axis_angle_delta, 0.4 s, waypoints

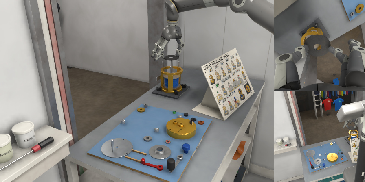R 795 -215 1062, 8 -4 -100, 61 80 2, 65, tips 0 -49 175, 30 99 175, 0 40 178, -30 95 176. Base. Camera 105 1147 1522, 52 -75 -41, -83 -55 -4

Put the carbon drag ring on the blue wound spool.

position: 1.6 -4.5 -0.7; rotation: -0.74 -0.64 -0.21 0.3; gripper: 5.1; thumb: 0.0 0.6 -0.1; index: 0.0 0.0 0.0; middle: 0.0 -0.9 -0.1; ring: 0.0 0.0 0.0
base: 0.0 0.0 0.0
